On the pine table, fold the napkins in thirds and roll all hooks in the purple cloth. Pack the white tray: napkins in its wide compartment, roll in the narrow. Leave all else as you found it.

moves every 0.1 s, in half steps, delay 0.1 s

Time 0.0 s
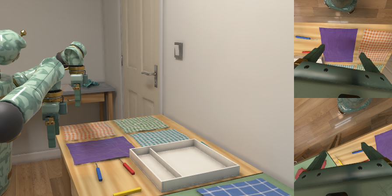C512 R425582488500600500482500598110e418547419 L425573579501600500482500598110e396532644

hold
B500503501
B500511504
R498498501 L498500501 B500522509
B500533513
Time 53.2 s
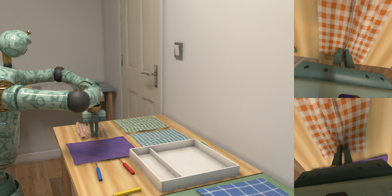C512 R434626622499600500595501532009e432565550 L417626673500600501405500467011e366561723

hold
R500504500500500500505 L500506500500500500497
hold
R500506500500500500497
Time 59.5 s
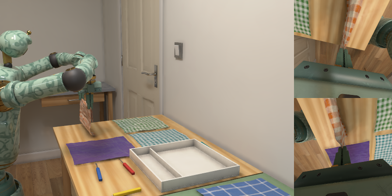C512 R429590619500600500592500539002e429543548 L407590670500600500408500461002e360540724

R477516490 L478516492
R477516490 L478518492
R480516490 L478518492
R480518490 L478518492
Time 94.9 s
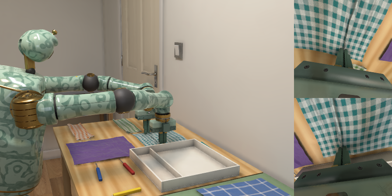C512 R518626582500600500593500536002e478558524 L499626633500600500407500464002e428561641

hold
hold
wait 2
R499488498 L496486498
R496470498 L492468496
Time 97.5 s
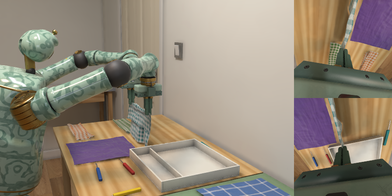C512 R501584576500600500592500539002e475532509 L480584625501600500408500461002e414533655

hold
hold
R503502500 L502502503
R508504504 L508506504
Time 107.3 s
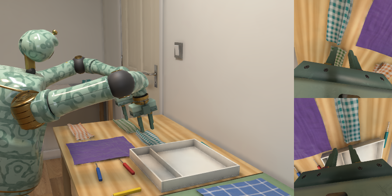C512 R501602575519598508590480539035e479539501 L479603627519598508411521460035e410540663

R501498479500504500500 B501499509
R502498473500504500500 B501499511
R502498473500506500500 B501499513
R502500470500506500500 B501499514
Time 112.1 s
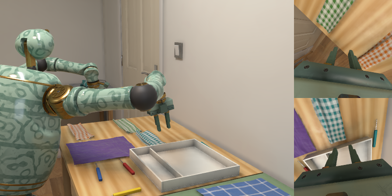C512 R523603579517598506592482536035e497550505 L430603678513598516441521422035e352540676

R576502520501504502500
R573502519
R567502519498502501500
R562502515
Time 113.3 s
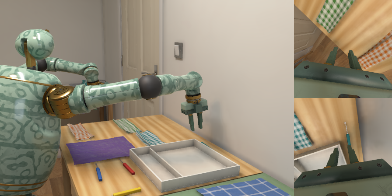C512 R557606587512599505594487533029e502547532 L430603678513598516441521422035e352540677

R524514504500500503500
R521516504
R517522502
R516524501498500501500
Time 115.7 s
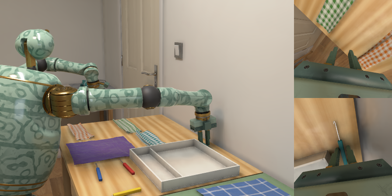C512 R566625588510599504594490533019e502560545 L430603678513598516441521422035e352540677

R499498498500500500496
hold
R500498500500500500496
hold
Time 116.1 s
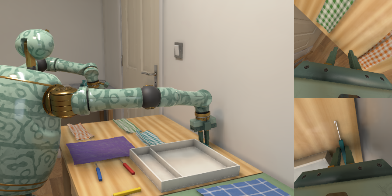C512 R566625588510599504594490533013e502560545 L430603678513598516441521422035e352540677

R497498500500500500497
R497498500
R499498498500500500497
R500500500500500500497
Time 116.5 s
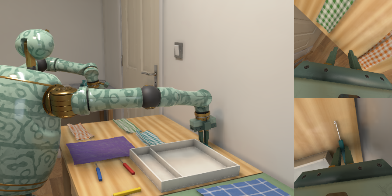C512 R566625588510599504594490533012e502560545 L430603678513598516441521422035e352540677

R500498500500500500497
R499498498500500500497
R499498498500500500497
R499498498500500500497
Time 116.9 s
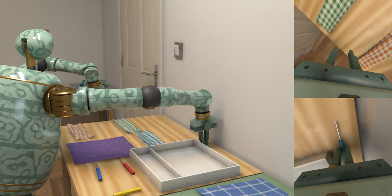C512 R566625588509599504594490533012e502560545 L430603678513598516441521422035e352540677

R500498500500500500497
R500498500500500500497
R499500498500500500497
R499498498500500500497
hold
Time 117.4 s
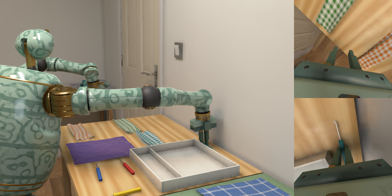C512 R566625588509599504594490533012e502560545 L430603678513598516441521422035e352540677

R498488501500500500497
R498470501500500500497
R499456498500500500497
R498452497502500499497
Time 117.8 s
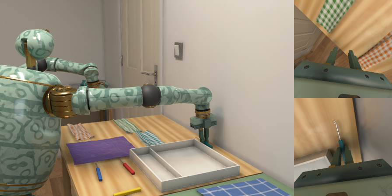C512 R566620588509599504594490533012e502557545 L430603678513598516441521422035e352540677

R496456498500500500497
R496460498500500500497
R496466498500500500497
R495474496500502500497
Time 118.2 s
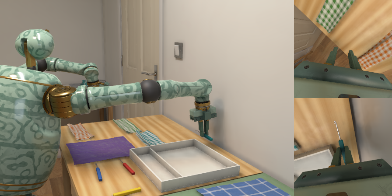C512 R565612588509599504594490533012e502553543 L430603678513598516441521422035e352540677

R492480496500500500497
R489486496500500500497
R482488493500500500497
R474488492500500500497
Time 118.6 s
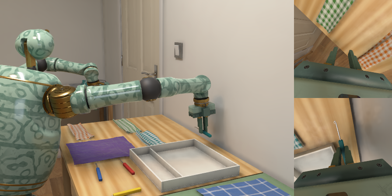C512 R563609587509599504594490532012e502550539 L430603678513598516441521422035e352540677

R467488490500498500497
R459490489500498500497
R451492485500498500497
R444490483500498500497
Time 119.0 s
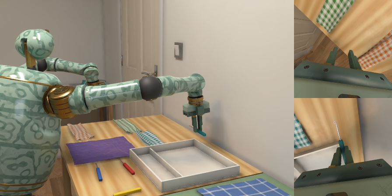C512 R554607585510599504594489534012e502548528 L430603678513598516441521422035e352540677

R438490482500498500497
R431492480500498500497
R426492479498498501497
R419492477500498503497
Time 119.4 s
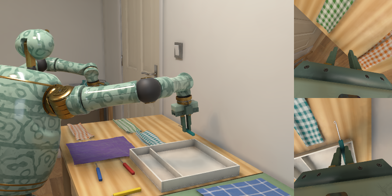C512 R540606581510599504593489535012e500548515 L430603678513598516441521422035e352540677

R413494476500498503497
R408496475500498500497
R404496473500498500497
R398496473498498501500
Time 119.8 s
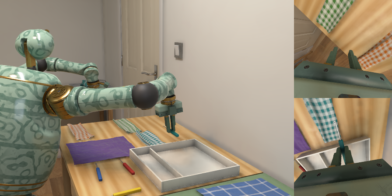C512 R521605576511599505592489537012e497551504 L430603678513598516441521422035e352540677

R394496471500496503500
R390496469500496503500
R412498475
R457498487
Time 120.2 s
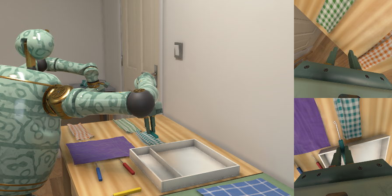C512 R500605570510599505592489539012e494555496 L430603678513598516441521422035e352540677

R490500497
R500500500498500501500
hold
hold
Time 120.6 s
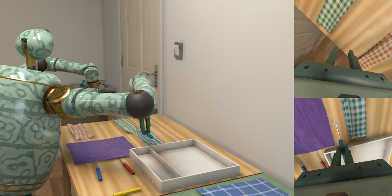C512 R498605570510599504592489539012e494555496 L430603678513598516441521422035e352540676

R498500501
R501500504 B499500498
R502498509500498500500 B499500497
R500498513e505486514 B498501495
R501498517500496500500e505484516 B497501493
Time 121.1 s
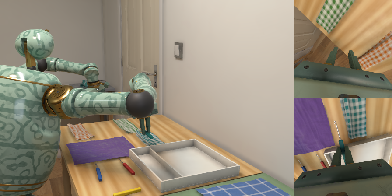C512 R499605570510599504592490539012e494554497 L431603677513598516440521423035e353540676

R502498522500496500500e506484521 B496501491
R501500524500496500500e507484525 B495502490
R503500530502494499500e509482528 B495502488
R501498534502494499500 B495502486
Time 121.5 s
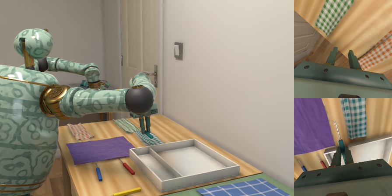C512 R498605570509599504591490539012e493550496 L433603674513598516438521424035e355540675

R503498536501494502500 B494502485
R505500539501494502500 B493502483
R504498545500492500500 B492502482
R504498548500492500500 B492503481
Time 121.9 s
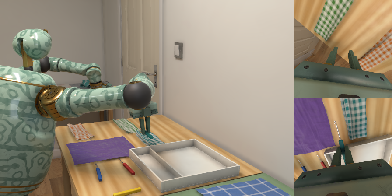C512 R499605570509599504592490539012e491546497 L436603669514598515435521427035e359540673

R504500550502492499500 B491503480
R505500552502490499500 B491503479
R504500555500490500500 B491503478
R506498556500490500500 B491504477
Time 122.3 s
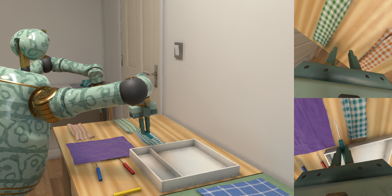C512 R499605571510599504591490540012e488544497 L441603662515598515430521431035e364540671

R505498559502490499500 B490504476
R504498560503490500500 B490503476
R505500559501490502500 B490503476
R507500561500490500500 B489504475
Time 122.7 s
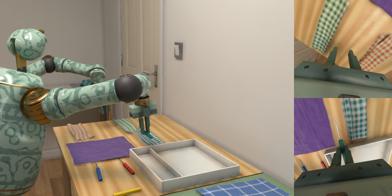C512 R499605571509599504591490540012e483542498 L445603653516598513426521436035e369540668

R506500564502490499500 B489504475
R505498562502490499500e503492563 B490504475
R507498561502490499500 B490503475
R507498561500490500500 B490503475
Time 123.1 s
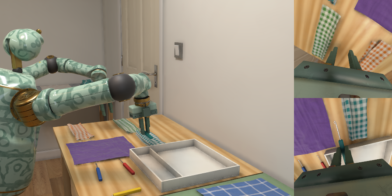C512 R499605571509599504591490540012e477541500 L449603644517598512421521442035e374540664

R505498559500490500500 B490504476
R504500558502492499500 B490504477
R503500559502492499500 B490503477
R504498555502490499500 B490503478
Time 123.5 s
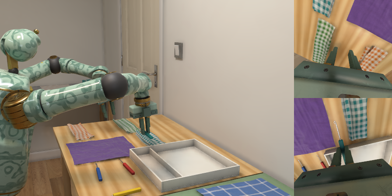C512 R498605571509599504591490539012e471541502 L452603635517598511417521448035e379540660

R505500552500490500500 B491503479
R504498550500492500500 B492503480
R504498548502492499500 B492503481
R506500544502494499500 B492503482
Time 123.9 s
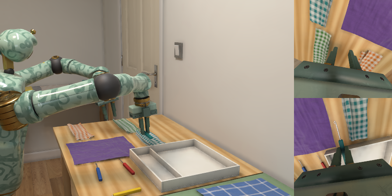C512 R498605571509600504591490540012e464542504 L454603627518598510414521453035e383540656

R503498540502494499500 B493502483
R502498539500494500500 B494502484
R503500533500494500500 B494502486
R502500529500494500500 B495502488
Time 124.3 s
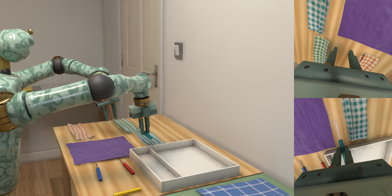C512 R499605571509600504591490540012e459544506 L456603620519598509412521457035e386540653

R501498524 B495502490
R502498522502498499500 B496501491
R502498519502498499500 B497501492
R503498513 B498501494
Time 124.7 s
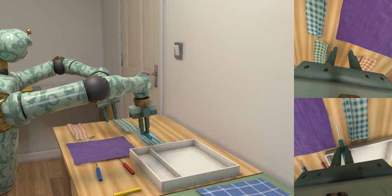C512 R498605571509599505591490539012e455545508 L456603616519598508411521460035e387540652

R501500507500498500500 B498501496
R498498504
R498498501
hold
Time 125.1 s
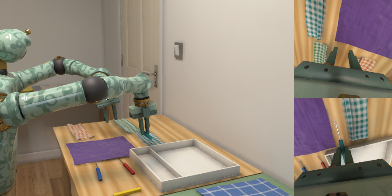C512 R498605571509599505591490539012e454545508 L456603615519598508410521461035e387540651

hold
hold
R492498499 L494498502
R455500504 L470498513500500503500
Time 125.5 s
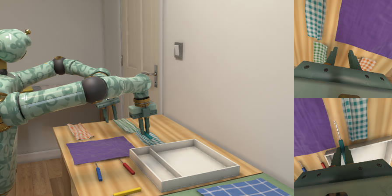C512 R498605571509599505591490539012e455545508 L456603615519598508410521461035e387540652

R419502510 L443498524498500504500
R400502512 L429498529496500505500
R402504510500500503500 L429500529498500507500
R408508508 L434502529498500507500
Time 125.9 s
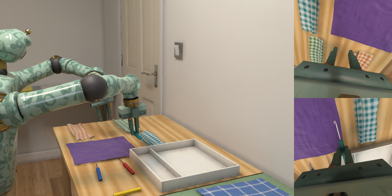C512 R482606573510599505591489539012e455542503 L445603620516598507410518461035e378539660

R413510509 L438500525498500507500
R418510508 L440500524498500507500
R425512508500500503500 L443502521498500507500
R432512507 L448502518498500507500
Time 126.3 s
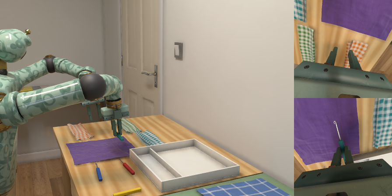C512 R464609575509600504591490539012e455542503 L432603625512599505409513461035e368540667

R438514505 L451502515498500507500
R445514504 L454502513498500507500
R452516504500500503500 L456502509498498507500
R460516503 L459502506
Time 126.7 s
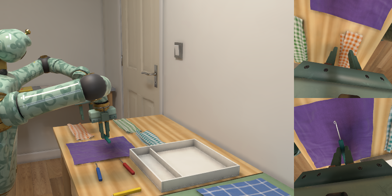C512 R452612577508600504591491539012e455543505 L422604628508600503409508460035e360540670

R466518501 L462502504498500504500
R473518501498500501500 L466502501498500507500
R477520500 L470504500498500507500
R480522500500500503500 L473506498498502504500
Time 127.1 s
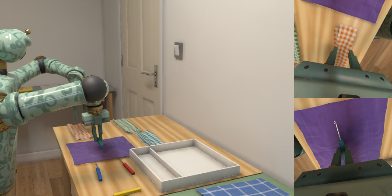C512 R445616577507600503592493539012e455545507 L414605629504600502409504460035e355541672

R483526501500500503500 L473506498498502504500
R487526500 L475508497498500504500
R492526499498500501500 L479508496498500504500
R494516499
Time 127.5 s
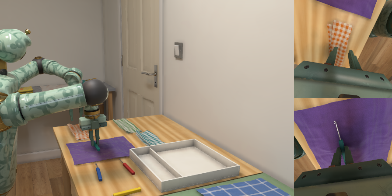C512 R442622577505600503592494539012e455549509 L409607629501600500408501460035e353543673

L496500498
hold
hold
R500500500
R500504500
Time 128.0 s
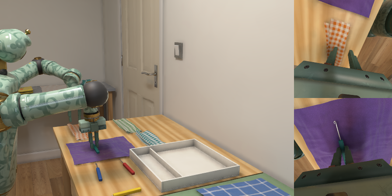C512 R442623577505600502592495539012e455549509 L408607629500600500408500461035e352543673

R499506498
R499506498
R499506498
R499506498
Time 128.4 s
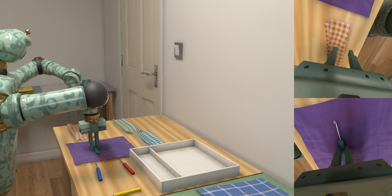C512 R442625577505600502592495539012e455550509 L408607629500600500408500461035e353543673

R500506500
R499498498
R499498498
hold
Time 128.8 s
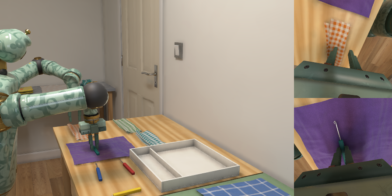C512 R442625577505600502592495539012e455550509 L408607629500600500408500461035e353543673

hold
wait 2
R500498500500500500506
hold
hold
